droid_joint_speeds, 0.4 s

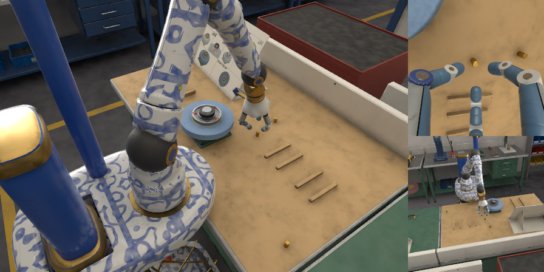R joints -31 30 -18 122 34 15 4, 496 119 69, 27 7 -96, 91 -35 23, 40, tips 0 -28 147, 25 14 147, -24 14 147. Torso joints 589. Base. Camera -72 -432 759, 38 61 -70, 85 -53 0

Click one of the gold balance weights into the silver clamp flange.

[0.08, 0.08, 0.08, -0.04, 0.04, -0.05, -0.05, 0.75, 0.000, 0.009, 0.000, -0.008, -0.005, 0.000, 0.008, -0.006, 0.000, 0.000, 0.000, 0.000, 0.000]
